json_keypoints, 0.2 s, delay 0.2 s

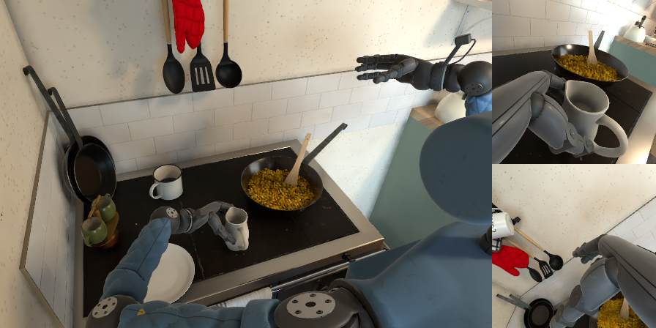R 514 -151 491, 30 93 -20, 94 -33 -9, 96, tips 17 -13 122, 29 106 124, 6 107 125, -18 107 121. L 499 200 71, -34 -66 -67, -89 46 0, 72, tips 18 -2 124, 27 -90 125, 6 -92 125, -16 -86 121. Camera -94 414 803, 73 -30 -62, -36 -93 3
{"right": {"points": [477.4, -263.1, 515.3, 459.4, -132.4, 496.8, 568.5, -170.3, 486.1], "thumb": [16.8, -12.7, 121.9], "index": [29.1, 105.9, 123.5], "middle": [5.6, 107.0, 124.6], "ring": [-18.0, 106.8, 121.1]}, "left": {"points": [540.5, 279.1, 150.7, 458.3, 221.0, 70.8, 539.9, 178.6, 70.6], "thumb": [17.9, -2.3, 123.9], "index": [27.5, -89.6, 124.8], "middle": [5.6, -91.8, 124.9], "ring": [-16.1, -86.4, 121.0]}}

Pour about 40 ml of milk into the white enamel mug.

{"right": {"points": [477.3, -263.1, 515.3, 459.2, -132.3, 496.9, 568.3, -170.2, 486.2]}, "left": {"points": [540.3, 278.9, 151.0, 450.9, 224.5, 71.1, 546.8, 174.7, 70.9], "thumb": [16.8, 5.6, 123.8], "index": [28.3, -98.3, 124.8], "middle": [5.6, -98.9, 125.0], "ring": [-17.2, -98.3, 121.0]}}
